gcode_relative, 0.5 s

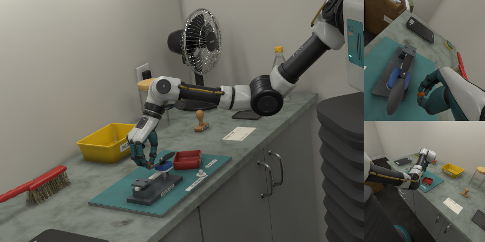R 589 -354 65, 0 -1 -100, 85 52 -1, 7, tips 16 34 123, 24 56 125, 6 56 125, -10 43 56, -22 42 51. Base. Camera 709 1344 742, -13 -94 -31, -97 18 -14

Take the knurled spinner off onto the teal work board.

G91 G1 X0.7 Y-1.4 Z-30.8 A-0.2 B-0.1 C-5.8 S0.0
M100 (thumb) 0.2 -4.3 2.0
M100 (index) 0.0 1.7 0.6
M100 (middle) 0.0 1.0 1.4
